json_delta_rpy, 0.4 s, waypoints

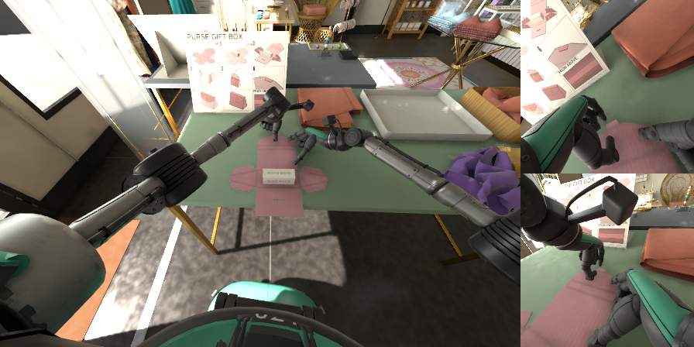R 608 -42 814, -14 66 -73, 98 20 0, 72, tips 15 -12 123, 15 106 123, 6 44 74, -10 41 66, -21 39 60. L 688 36 804, -5 0 -100, -97 -22 5, 18, tips 17 -24 106, 17 -69 108, 6 -44 74, -10 -40 66, -21 -39 59. Base. Camera 142 11 1269, 60 9 -80, 13 -99 -2

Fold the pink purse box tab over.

{"right": {"position": {"x": 2.7, "y": 0.6, "z": -13.0}, "rotation": {"roll": -0.1, "pitch": -0.1, "yaw": 0.0}, "grip": 0.76, "thumb": {"thumb_x": -0.6, "thumb_y": 0.5, "thumb_z": 0.1}, "index": {"index_x": -0.4, "index_y": 0.3, "index_z": -0.2}, "middle": {"middle_x": 0.0, "middle_y": 0.0, "middle_z": 0.1}, "little": {"little_x": 0.2, "little_y": 0.0, "little_z": 0.1}}, "left": {"position": {"x": 0.4, "y": -12.0, "z": -7.4}, "rotation": {"roll": -0.6, "pitch": 1.6, "yaw": -7.2}, "thumb": {"thumb_x": 0.1, "thumb_y": -0.2, "thumb_z": 1.2}, "index": {"index_x": 0.1, "index_y": 0.3, "index_z": -0.1}, "middle": {"middle_x": 0.0, "middle_y": 0.0, "middle_z": 0.1}, "little": {"little_x": 1.0, "little_y": -0.1, "little_z": 0.0}}, "base": {"forward": 0.1, "left": 0.3, "turn_left": 0.0}}
